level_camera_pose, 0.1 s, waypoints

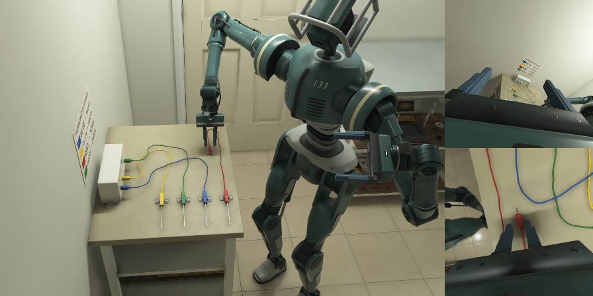R -22 1101 1387, 3 92 -38, -100 -1 -10, 26. L 308 683 820, -99 7 12, 9 -34 94, 110. Base. Camera 1144, 2 63 78, 100 -3 0
R495775597503592462400499490026 L577671455401507512509466594110 B500500500

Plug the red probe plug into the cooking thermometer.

R495780595502592461400499492026
